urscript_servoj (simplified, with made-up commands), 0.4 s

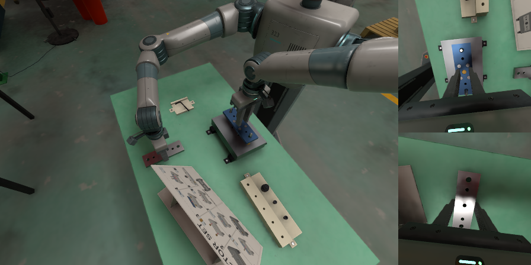R joints 81 29 -87 80 -97 87 73, 697 -174 16, 0 0 -100, -36 -93 0, 58. L joints 124 15 -116 129 -72 59 -8, 412 27 152, 0 0 -100, 95 -32 0, 26. Torso joints 693. Base. Camera 843 190 741, -39 -37 -84, -67 74 -1
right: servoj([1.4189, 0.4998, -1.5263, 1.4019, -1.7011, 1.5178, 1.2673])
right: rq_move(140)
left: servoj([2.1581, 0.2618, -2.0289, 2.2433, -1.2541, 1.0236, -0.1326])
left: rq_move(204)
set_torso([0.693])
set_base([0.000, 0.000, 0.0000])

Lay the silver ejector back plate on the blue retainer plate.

right: servoj([1.5117, 0.5145, -1.4970, 1.6323, -1.6273, 1.6181, 1.1865])
right: rq_move(160)
left: servoj([2.2486, 0.4941, -2.1853, 2.2175, -1.1998, 1.0490, 0.0942])
